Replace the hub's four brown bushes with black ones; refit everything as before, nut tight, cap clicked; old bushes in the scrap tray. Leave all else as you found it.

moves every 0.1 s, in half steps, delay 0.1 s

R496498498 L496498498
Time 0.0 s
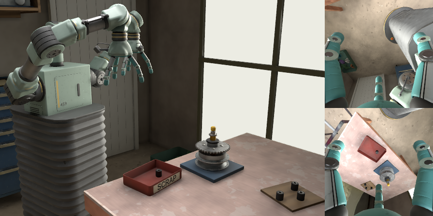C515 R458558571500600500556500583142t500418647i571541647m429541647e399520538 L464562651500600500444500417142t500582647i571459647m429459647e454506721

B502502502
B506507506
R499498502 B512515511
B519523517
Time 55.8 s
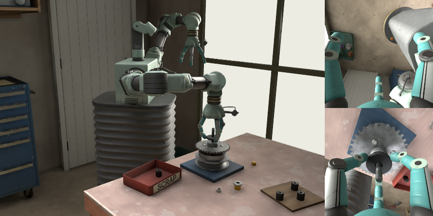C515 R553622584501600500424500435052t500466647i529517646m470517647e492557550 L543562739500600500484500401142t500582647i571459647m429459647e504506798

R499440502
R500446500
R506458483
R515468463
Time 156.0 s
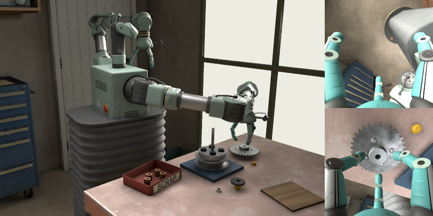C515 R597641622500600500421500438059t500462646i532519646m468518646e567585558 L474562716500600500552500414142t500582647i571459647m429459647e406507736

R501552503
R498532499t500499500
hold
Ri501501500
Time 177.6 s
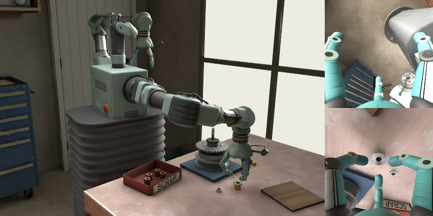C515 R572649539500600500423500436042t500469634i524514631m476514632e516571500 L474562716500600500552500414142t500582647i571459647m429459647e406507736

R499546502
R497542501
R497534501
R497520501
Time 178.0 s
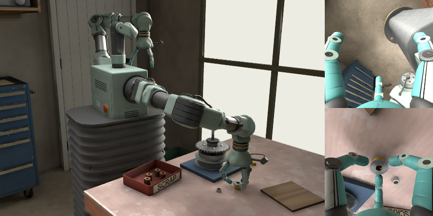C515 R572657539499600500423499436043t500470633i526515632m475515633e519572501 L474562716500600500552500414142t500582647i571459647m429459647e406507736

hold
hold
Rt500508500i494497500m506497500
Rt500513500i490494500m510494500
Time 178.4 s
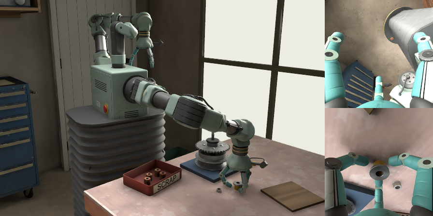C515 R572660539500600500423500436044t500470633i526515632m474515633e520572502 L474562716500600500552500414142t500582647i571459647m429459647e406507736

Rt500512500i490494500m511494500
Rt500510500i490494500m510494500
Rt500506500i495498500m505497500
Rt500497498i498499498m502499498
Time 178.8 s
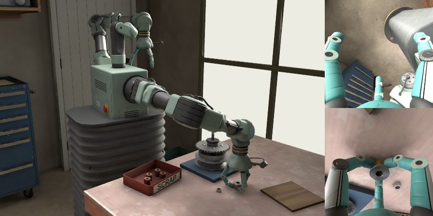C515 R572660539500600500423500436021t500482633i517509633m484509633e520572502 L474562716500600500552500414142t500582647i571459647m429459647e406507736

Rt500498496i495498495m505497495
Rt500500497i494497495m506497495
R497494501t500504498i494497497m506497497
R497488501i495497498
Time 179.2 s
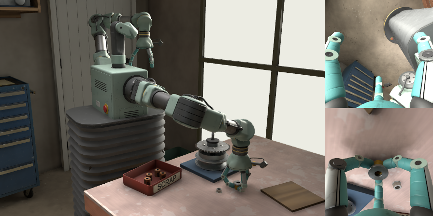C515 R572660539500600500423500436021t500480631i516509632m485508632e520572502 L474562716500600500552500414142t500582647i571459647m429459647e406507736

R497476501
R497458503
R494438513m505497497e486502492
R488416527i495496497e484500493
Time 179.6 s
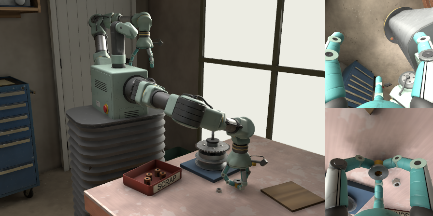C515 R572657539500600500423500436020t500481632i516509632m485508633e519572501 L474562716500600500552500414142t500582647i571459647m429459647e406507736

R480402544
R474398558
R469402569
R468408575
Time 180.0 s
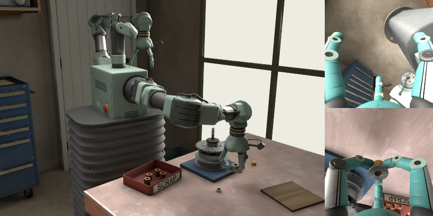C515 R569642546500600500423500436020t500481632i516508632m485508633e517571500 L474562716500600500552500414142t500582647i571459647m429459647e406507736

R464412578
R465416583
R461418586
R462422588
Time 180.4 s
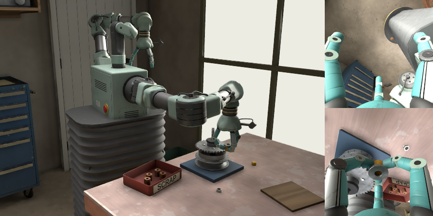C515 R564626560500600499423500436020t500481632i516508632m485508633e523571503 L474562716500600500552500414142t500582647i571459647m429459647e406507736

R459426589t500503499m505496496
R462430588
R464442580
R470464566
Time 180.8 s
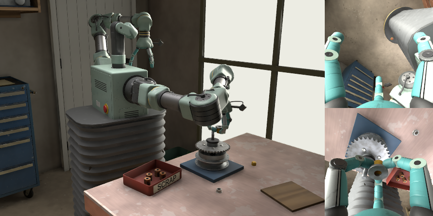C515 R557613576500600499423500436020t500480633i516508632m485508632e536572512 L474562716500600500552500414142t500582647i571459647m429459647e406507736

R477484545
R487498525
hold
hold
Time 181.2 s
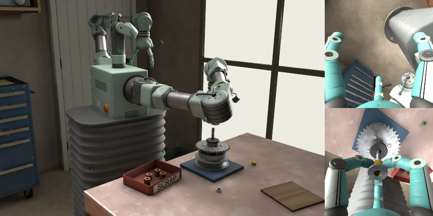C515 R553609585500600499423500436020t500480633i516508632m485507632e545573519 L474562716500600500551500414142t500582647i571459647m429459647e406507736

hold
hold
R498508499503500499500i496496497m505497497
R497516497504500495500
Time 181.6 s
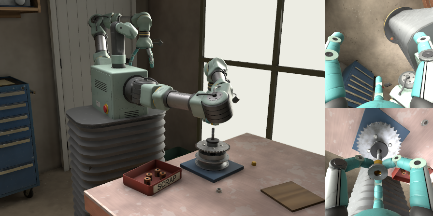C515 R553609585500600500423500436020t500480633i516508632m485507632e545573520 L474562716500600500552500414142t500582647i571459647m429459647e406507736

R495522496
R495522496503500497500
R496524498
R498526499
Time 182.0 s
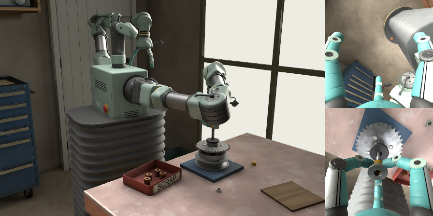C515 R553614585502600502423502436020t500480633i516507632m485507632e543574517 L474562716500600500552500414142t500582647i571459647m429459647e406507736

R497528501
R497528501
R497532501t500504497m504497498
R498534499
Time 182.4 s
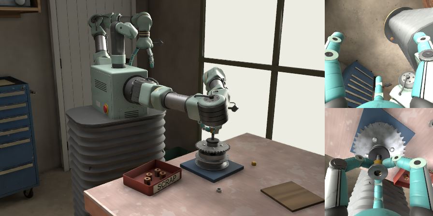C515 R553619585502600502423503436020t500480633i516507632m485507632e541575516 L474562716500600500552500414142t500582647i571459647m429459647e406507736

R498538499
R498534499
R497522501
hold
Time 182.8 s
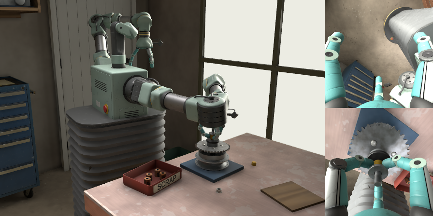C515 R553626585501600502423502436020t500480632i516507632m485508632e540576515 L474562716500600500552500414142t500582647i571459647m429459647e406507736

R497500501
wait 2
Rt500502499i498498499m502498499
Rt500500501i499500500m500500501
Rt500498500i501501500m499501500
Rt500497500i502501500m497501500
Rt500496499i503502499m497502499
Rt500493500i508505500m492505500
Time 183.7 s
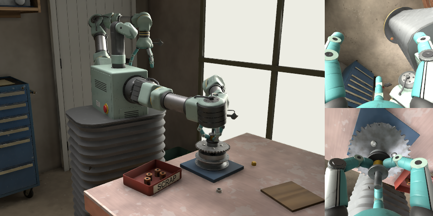C515 R553627585502600502423503436023t500478632i517508632m484508633e540576515 L474562716500600500552500414142t500582647i571459647m429459647e406507736

Rt500493500i508506500m491506500
Ri506505501
hold
hold
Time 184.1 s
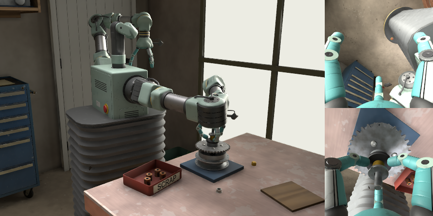C515 R553627585502600502423503436041t500471632i525514632m475514632e540576515 L474562716500600500552500414142t500582647i571459647m429459647e406507736

Rm500501500
R498496499
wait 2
R498486499
R497470501
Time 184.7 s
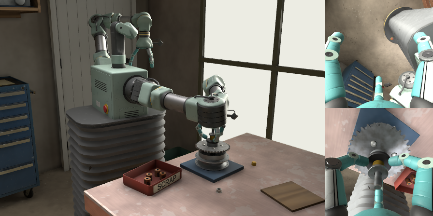C515 R553627585502600502423503436043t500470632i526515633m474515632e540576515 L474562716500600500552500414142t500582647i571459647m429459647e406507736

R497458501
R497454501
R496450498498496499500t500506500i496498500m504497500
R496444494498486499500
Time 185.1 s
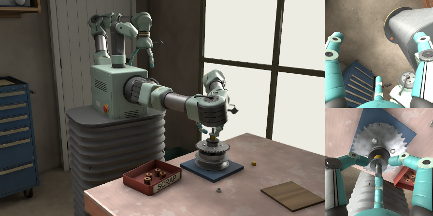C515 R553620585502600502423503436043t500470632i526515633m474515632e541575516 L474562716500600500552500414142t500582647i571459647m429459647e406507736

R496448474498472499500i496498500m504498500
R498462442500458500500t500503500i496498500m504498500
R498492413500450500500t500499500i499499499m501499499
R497526400498446499500t500501499i496498498m504498498
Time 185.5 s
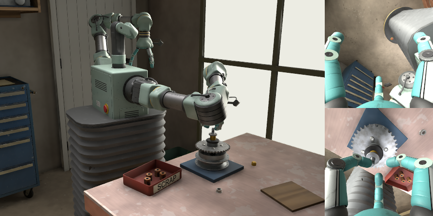C515 R553612579502600502436503423032t500477632i521512633m479512632e538573513 L474562716500600500551500414142t500582647i571459647m429459647e406507736

R498554398498444499500t500499500i499500500m501500500e392490433
R498568403497442501500t500501499i497498499m503498499
R499572405498444499500t500502501i500500501m500500501
R498574407498444499500t500501500i499499500m501499500
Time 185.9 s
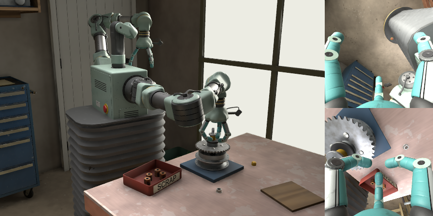C515 R553622561501600502466502406028t500476631i519511632m481511631e519570501 L474561716500600500552500414142t500582647i571459647m429459647e406507736

R498574407498444499500t500501501i501500501m500500501
R498574409498444499500m500500501
R498576413498444499500e450490488
R497578424498448499500e463496490
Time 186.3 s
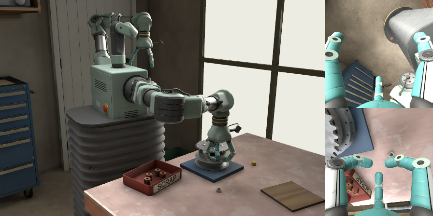C515 R553636544500600501500501400028t500478632i519511632m481511632e504567496 L474562716500600500552500414142t500582647i571459647m429459647e406507736

R498572442498454499500e484502497
R497562463498464499500e496504498
R498546481498476499500e504502500
R498522495500488500500e504500500
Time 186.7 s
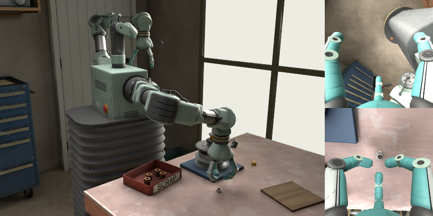C515 R553649534500600500526500404028t500478632i519511632m481511633e499567495 L474562716500600500551500414142t500582647i571459647m429459647e406507736

Re505498502
R497498501500498500500
hold
hold
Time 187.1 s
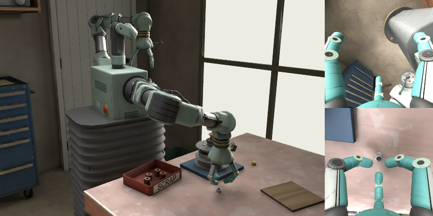C515 R553651534500600500530500405028t500478632i519511632m481511633e500567495 L474562716500600500552500414142t500582647i571459647m429459647e406507736

hold
R497512501500504500500
R497528501500508500500
R496538500500510500500
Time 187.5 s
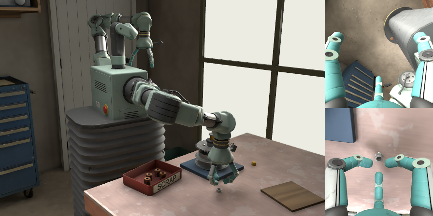C515 R553652534500600500529500404028t500478632i519511632m481511633e500567495 L474562716500600500552500414142t500582647i571459647m429459647e406507736

R497538501498508499500
R497534501
R497528501t500504500i496498500m504498500
Rt500512500i490495500m510494500
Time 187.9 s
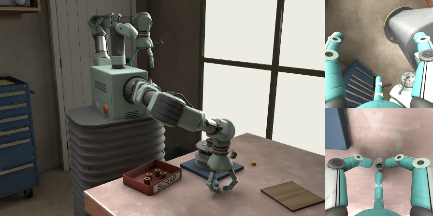C515 R553659534500600500525500403028t500478632i519511632m481511633e503568495 L474562716500600500552500414142t500582647i571459647m429459647e406507736

Rt500503499i496498498m504498498
Rt500501500i498499500m502499500
Rt500501498i496498497m504498497
R497498501t500506497i491495495m509495495
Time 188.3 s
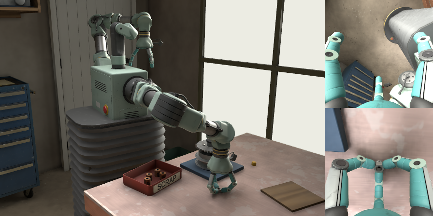C515 R553661534500600500525500403018t500483632i515508632m486508633e504569496 L474562716500600500552500414142t500582647i571459647m429459647e406507736

Rt500510494i487493491m514492490
Ri487493491
hold
R498492499
R497482501500498500500
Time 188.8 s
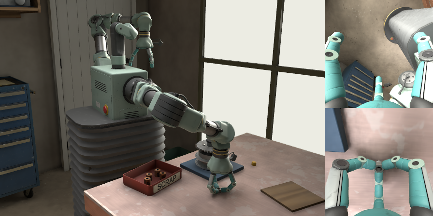C515 R553661534500600500525500403014t500485632i513507632m487507632e504569496 L474562716500600500552500414142t500582647i571459647m429459647e406507736

R497466507500488500500e492500499
R498448519500472500500
R499428541500454500500
R499414561500440500500
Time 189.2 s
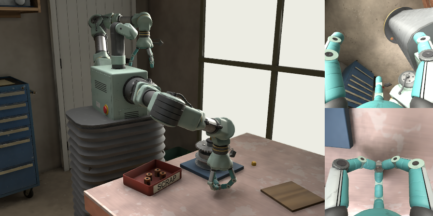C515 R553656535500600500531500405014t500485632i513507632m487507632e502568495 L474562716500600500552500414142t500582647i571459647m429459647e406507736

R498408578500432500500
R499408585500430500500
R498410587502430501500
R498412587502430501500
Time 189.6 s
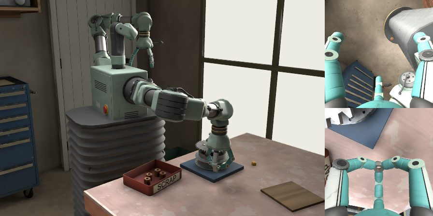C515 R553641547500600500565499424014t500485632i513507632m487507632e507565497 L474562716500600500552500414142t500582647i571459647m429459647e406507736

R498412587500430500500
R497412589500428500500
R497412589499428502500
R498412587499430502500
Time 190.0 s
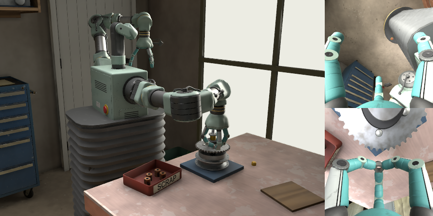C515 R553625563501600500591499459014t500485632i513507632m487507632e519567501 L474562716500600500552500414142t500582647i571459647m429459647e406507736

R498416587500432500500e613534576
R497426584500436500500e606520581 Le502494505
R497454569500446500500e582510570
R497486549500458500500
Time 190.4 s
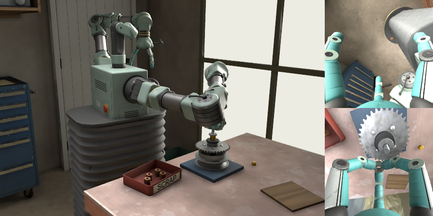C515 R553610578500600500600500501014t500485632i513507632m487507632e538573513 L474561716500600500551500414142t500582647i571459647m429459647e406506736

R497502527500476500500
R497504512
R497502501
hold
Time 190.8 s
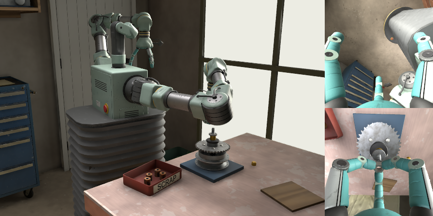C515 R553609585501600500598500520014t500485632i513507632m487507632e545574520 L474562716500600500551500414142t500582647i571459647m429459647e406507736

hold
hold
R498506499
R498516499501500503500
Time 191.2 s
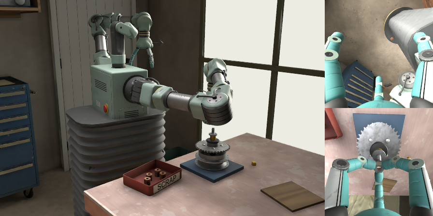C515 R553610585501600500598500520014t500485632i513507632m487507632e545574520 L474562716500600500552500414142t500582647i571459647m429459647e406507736

R498522499
R499524497
R498524499
R498524499
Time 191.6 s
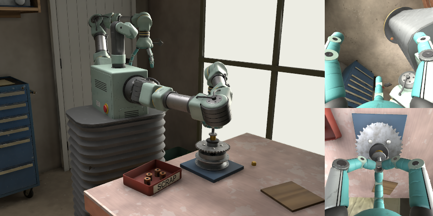C515 R553614585499600500598501520014t500485632i513507632m487507632e544575519 L474562716500600500552500414142t500582647i571459647m429459647e406507736

R497524501
R497522501
R497514501
hold
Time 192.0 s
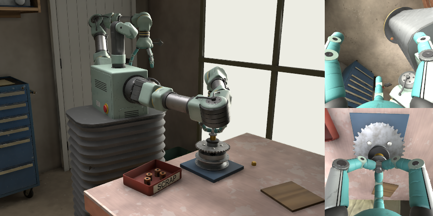C515 R553619585499600500598501520014t500485632i513507632m487507632e543576518 L474562716500600500552500414142t500582647i571459647m429459647e406507736

hold
hold
R498500499500544500500
R498500499500590500500
R498500499498622499500
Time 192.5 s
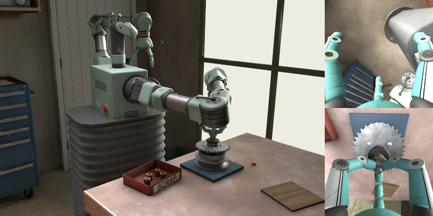C515 R553619585499600500599501514014t500485632i513507632m487507632e543577517 L474562716500600500551500414142t500582647i571459647m429459647e406507736

R498500499498630499500
R500500500500632500500
R500500500500632500500
R500500500500632500500
